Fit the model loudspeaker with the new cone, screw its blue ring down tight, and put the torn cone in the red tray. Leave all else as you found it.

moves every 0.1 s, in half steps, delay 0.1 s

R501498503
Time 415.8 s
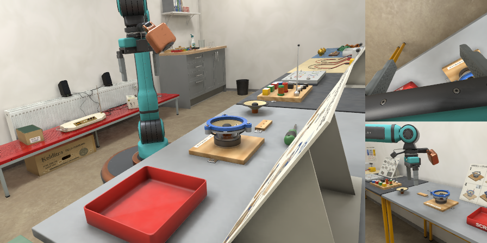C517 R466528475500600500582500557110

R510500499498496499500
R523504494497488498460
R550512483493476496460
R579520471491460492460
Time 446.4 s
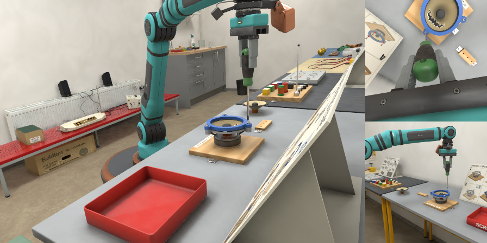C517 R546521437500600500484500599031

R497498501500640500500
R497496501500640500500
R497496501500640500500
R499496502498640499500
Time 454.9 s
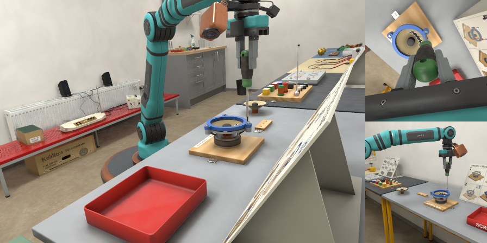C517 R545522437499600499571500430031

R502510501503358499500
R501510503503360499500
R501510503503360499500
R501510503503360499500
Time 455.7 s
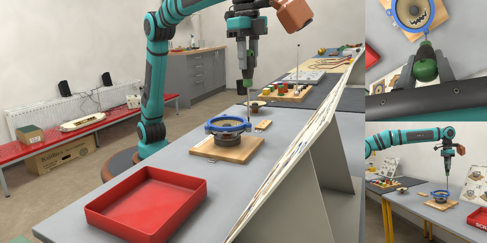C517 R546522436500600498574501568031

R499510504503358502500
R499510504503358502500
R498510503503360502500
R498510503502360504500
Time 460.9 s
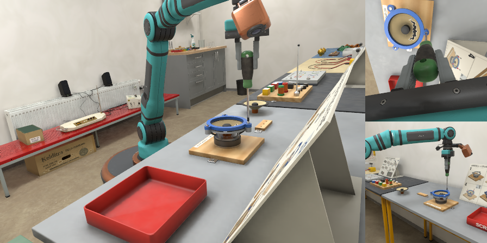C517 R546523436500600500599500490031

R499504502502398501500
R499504502502402501500
R499504502502404501500
R499504502502404501500
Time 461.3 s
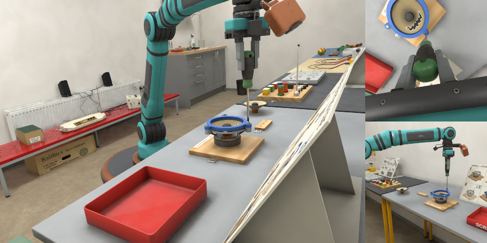C517 R546523436500600500589500546031

R501504503500404500500
R501504503502402501500
R501504503502402501500
R501504503502402501500
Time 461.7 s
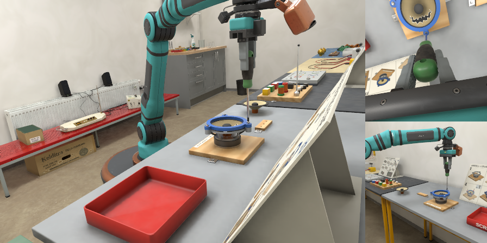C517 R546523437500600500557500582031

R499504502500404500500
R498504503500404500500
R499504502500404500500
R499504502502404501500
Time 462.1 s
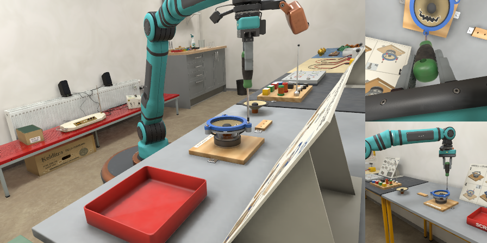C517 R546523437501600499498501600031

R501504503502404501500
R501504503502404501500
R499504504500402500500
R498504503500402500500
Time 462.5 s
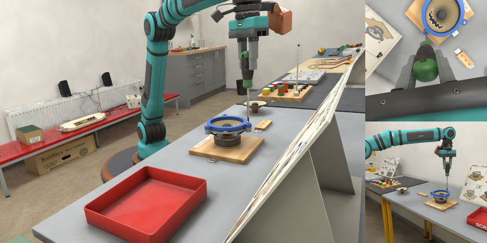C517 R546523437500600500445500584031

R498504503500402500500
R499504502502404501500
R499504502501404503500
R499504502501412503500
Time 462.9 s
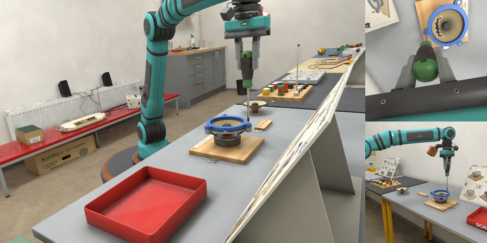C517 R546523437500600500409500542031

R499504502500440500500
R499504502500470500500
hold
hold
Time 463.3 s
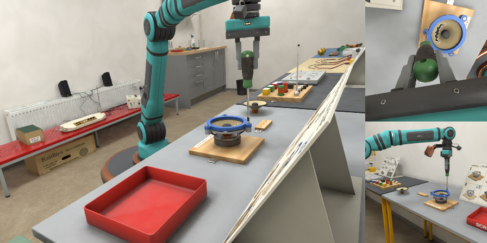C517 R546523437500600500401500517031

hold
R499492502
R499482502
R499480502
R498482506500508500500
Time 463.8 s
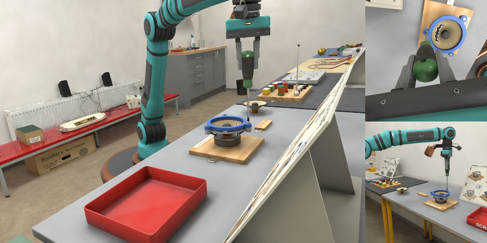C517 R546522437500600500401500517031

R495492511500544500500
R492498519500586500500
R487498527500620500500
R484496532500634500500
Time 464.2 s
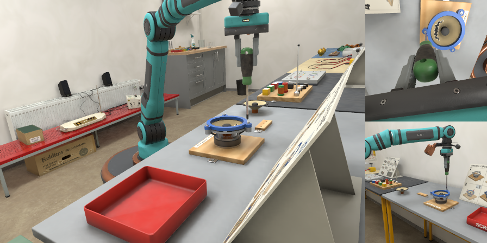C517 R545521439500600500411500545031

R481498536500638500500
R480498537498640499500
R481498540498640499500
R480498542498640499500
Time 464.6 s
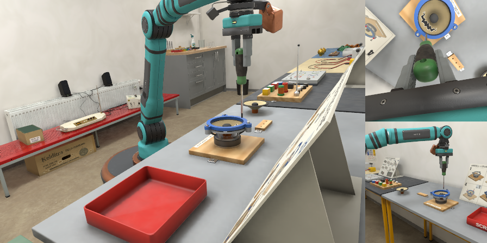C517 R542521444500600500470500595031

R478498541500640500500
R478498541500640500500
R476498540500640500500
R478496541498640499500
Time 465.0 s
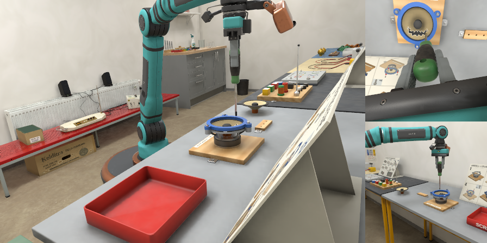C517 R539521451500600501549499587031

R478498541499640502500
R477498542499640502500
R478498541499640502500
R478498541500640500500
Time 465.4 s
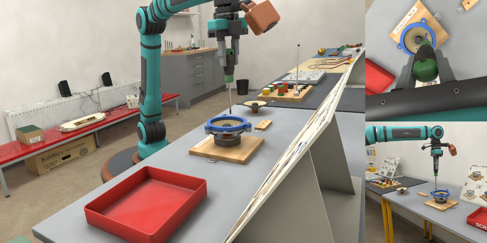C517 R535521457500600500597500525031

R480496537500640500500
R485498531500640500500
R491498521500640500500
R495500511502640501500
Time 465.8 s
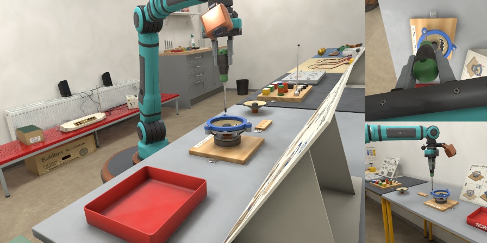C517 R532521463501600500584499446031

R498498506502640501500
R498498503502640501500
R499498504502640501500
R499498504500640500500
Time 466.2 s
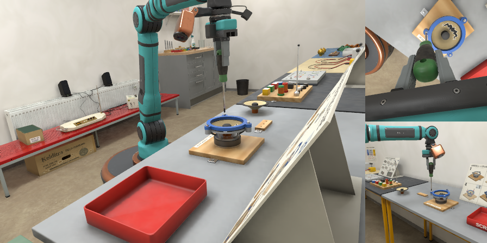C517 R532522463500600500519500402031

R501504503500640500500
R501514503500638500500
R501516503502582501500
R499512502503496499500
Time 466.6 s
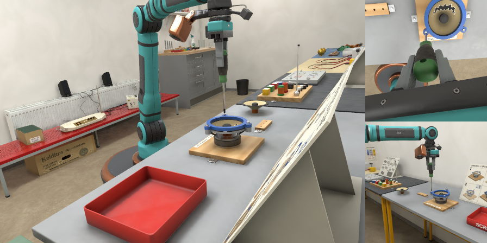C517 R532523464500600499442499418031

R497504501502416501500
R497504501502376501500
R499504502500362500500
R499504502500358500500
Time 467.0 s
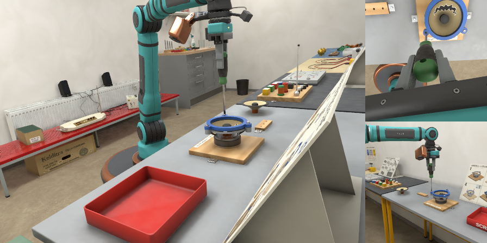C517 R532523464500600500479500402031

R499504502500358500500
R499504502502358501500
R499504502502358501500
R499504502502358501500
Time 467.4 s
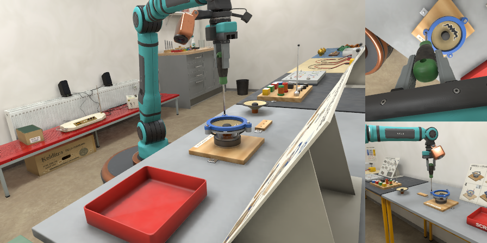C517 R532523463500600500556499417031

R499504502500358500500
R499504502500358500500
R501504503502358501500
R501504503502358501500
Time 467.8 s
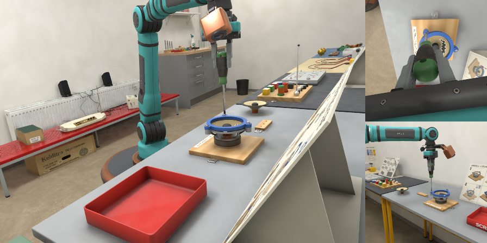C517 R532523463501600499599499484031

R501504503502358501500
R499504502502358501500
R499504502502358501500
R499504502502358501500
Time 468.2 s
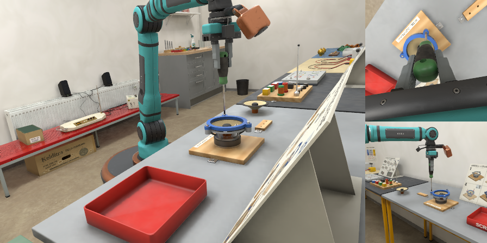C517 R533523463500600499579500561031

R498504503502358501500
R498504503500358500500
R498504503500358500500
R499504502502358501500
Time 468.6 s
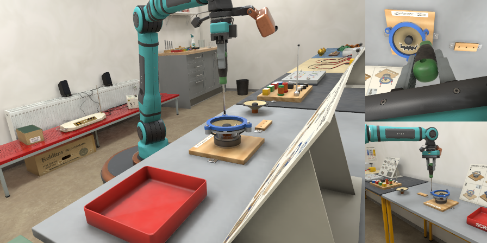C517 R533523463501600499510501599031

R499504502501358503500
R499504502501358503500
R498504503499356502500
R498504503500356500500
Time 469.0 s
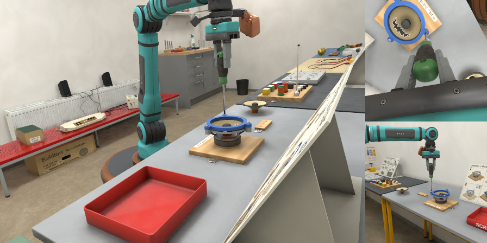C517 R533523464501600500435501576031

R499504502500372500500
R499504502501414503500
hold
hold
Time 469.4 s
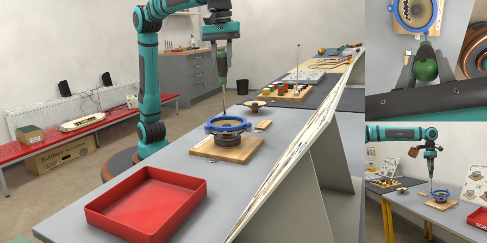C517 R532523464501600500403501523031

R499504502500496500500
hold
hold
R499494502
R499486502500506500500
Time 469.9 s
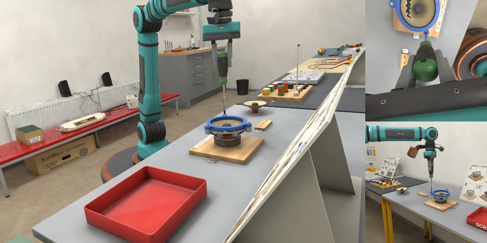C517 R532523464500600500401500517031

R499484502500546500500
R499486502500590500500
R499492502500624500500
R500496500500636500500
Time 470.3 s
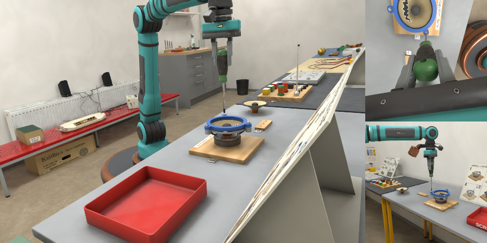C517 R532522464500600500411500546031

R500496500498638499500
R500496500498640499500
R500498500498640499500
R499498502498640499500
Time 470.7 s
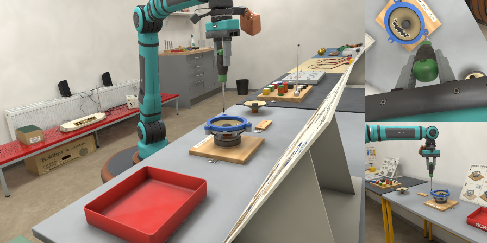C517 R533522463500600500471500596031

R497498501498640499500
R497496501498640499500
R497496501500640500500
R499496502500640500500
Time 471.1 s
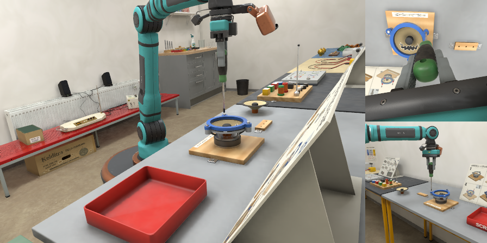C517 R532522463500600500550500587031

R499498502500640500500
R498496503500640500500
R498496503499640502500
R498496503499640502500
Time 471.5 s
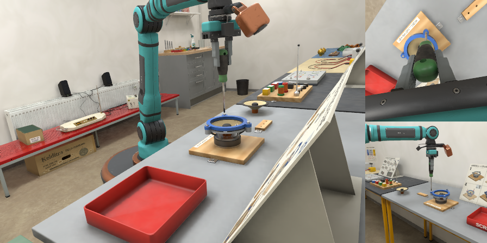C517 R532522463501600501595499533031

R498498503499640502500
R498498503500640500500
R498498503500640500500
R498496503500640500500
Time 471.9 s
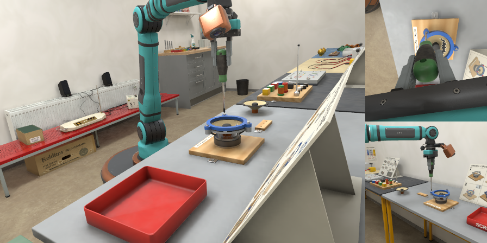C517 R532522463501600500583499445031

R501496503502640501500
R499500504502640501500
R501510503502640501500
R499516504500614500500
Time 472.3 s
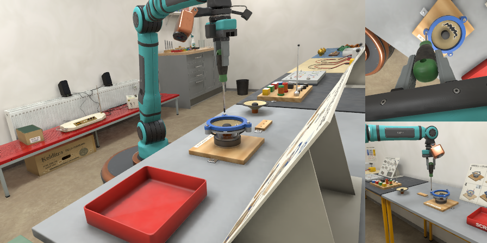C517 R532522464500600500517500401031

R499512502500532500500
R499506502500446500500
R498504499502386501500
R500504500502364501500
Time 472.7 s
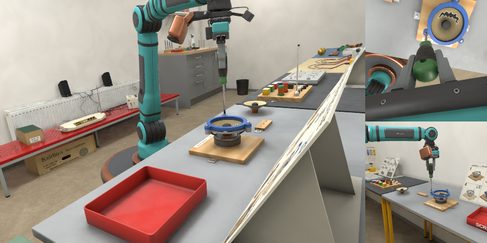C517 R532523464501600499503499400031

R499504502502358501500
R499504502500356500500
R499504502500358500500
R499504502500358500500
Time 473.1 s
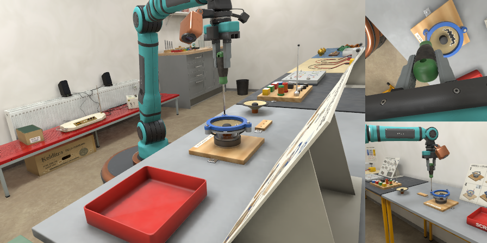C517 R532523463500600500574499433031

R499504502502358501500
R501504503502356501500
R501504503502356501500
R501504503500358500500
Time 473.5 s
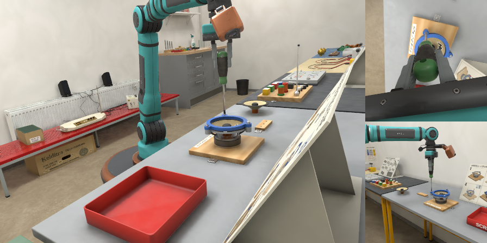C517 R532523463500600499600500507031

R499504502502358501500
R499504502502358501500
R499504502502358501500
R499504502502358501500
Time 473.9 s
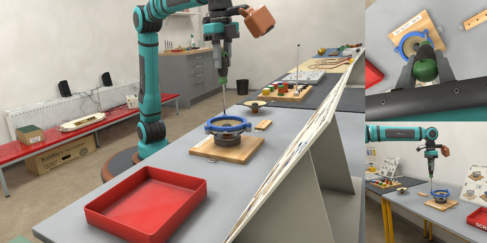C517 R533523463500600499563500577031

R499504502502358501500
R499504502502356501500
R498504503500356500500
R498504503500356500500
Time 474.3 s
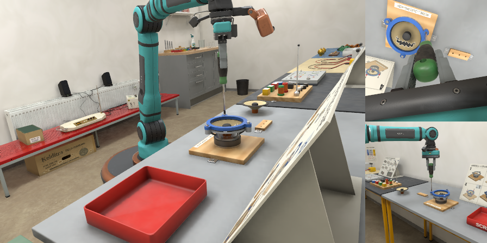C517 R533523463500600500487500599031

R498504503500358500500
R499504502501358503500
R499504502501356503500
R499500502501376503500
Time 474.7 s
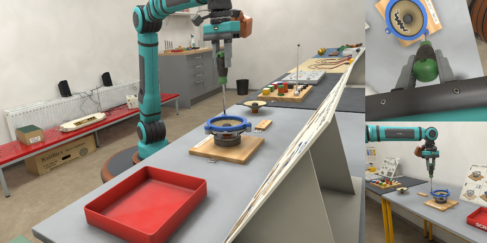C517 R532523464501600500419501559031

R499490502500420500500
R499486502500482500500
R499484502500552500500
R499488502500602500500
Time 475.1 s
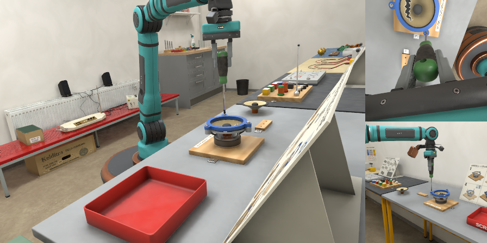C517 R532522464500600500403500523031

R499494502500630500500
R500496500500638500500
R500498500500640500500
R500496500498640499500
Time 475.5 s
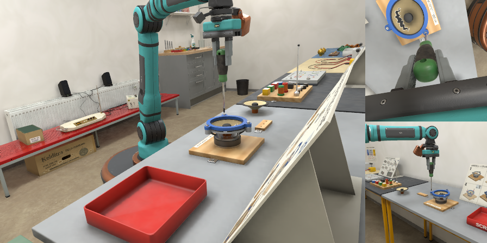C517 R532521464500600500442499582031

R500498500498640499500
R499496502498640499500
R497498501498640499500
R497498501498640499500
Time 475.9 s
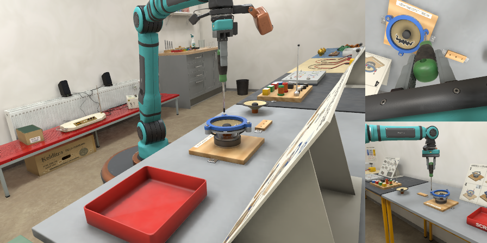C517 R533521463500600500520500598031

R497498501500640500500
R499496502500640500500
R499496502500640500500
R498496503499640502500
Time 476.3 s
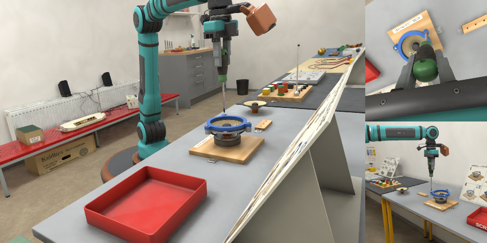C517 R532522463500600501585499553031

R498496503499640502500
R498496503499640502500
R498498503500640500500
R498498503500640500500
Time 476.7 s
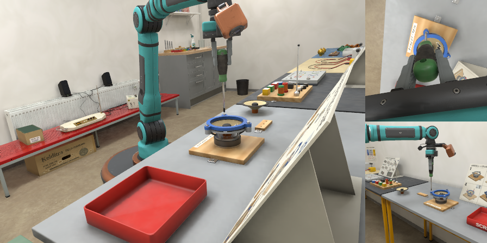C517 R532521463500600500597500474031

R498498503500640500500
R498496503502640501500
R499496504502640501500
R499496504502640501500
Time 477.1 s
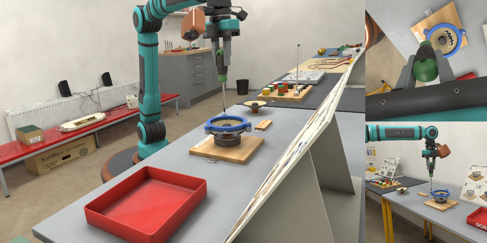C517 R532521463501600500548499412031

R501498503500640500500
R501498503500614500500
R501498503500570500500
hold
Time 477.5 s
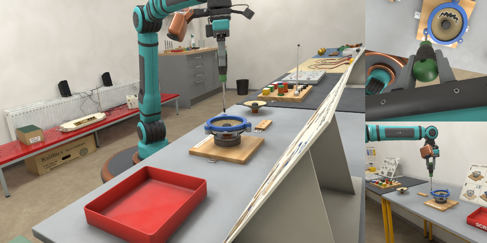C517 R532521464500600499475499403031

R499496502
hold
hold
R499506502
R499516502500492500500
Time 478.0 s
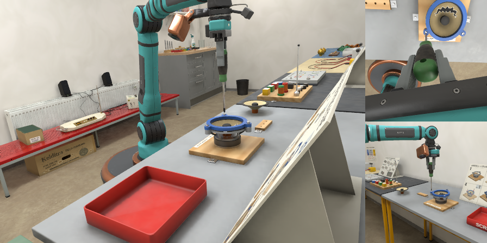C517 R532521464500600500469500405031

R499516502500454500500
R500508500500410500500
R498504499502376501500
R500504500502362501500
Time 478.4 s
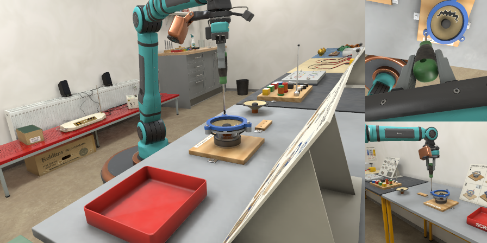C517 R532523463501600499498499400031

R499504502500360500500
R499504502500358500500
R499504502500358500500
R499504502500358500500
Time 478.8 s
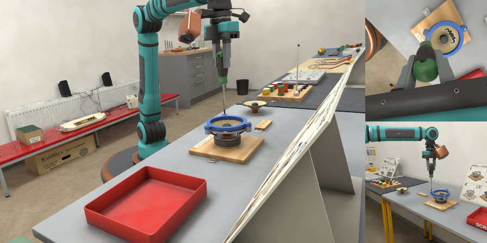C517 R532523463501600500571499430031

R501504503500360500500
R501504503500360500500
R501504503499358502500
R499504502502358501500
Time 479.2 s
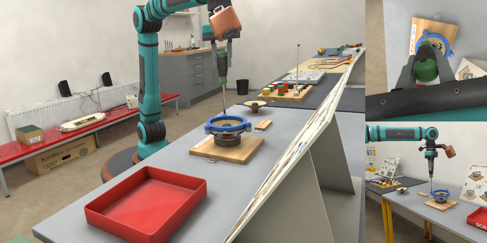C517 R532523463500600500600500503031

R499504502502358501500
R499504502502358501500
R499504502500358500500
R498504503500358500500
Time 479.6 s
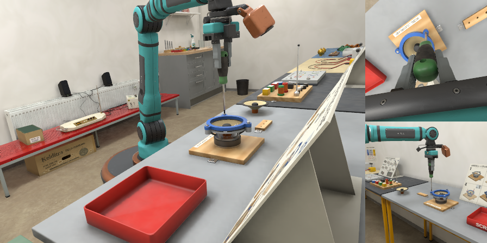C517 R533523463500600500566500575031

R498504503500360500500
R499504502501360503500
R499504502501360503500
R499504502501358503500
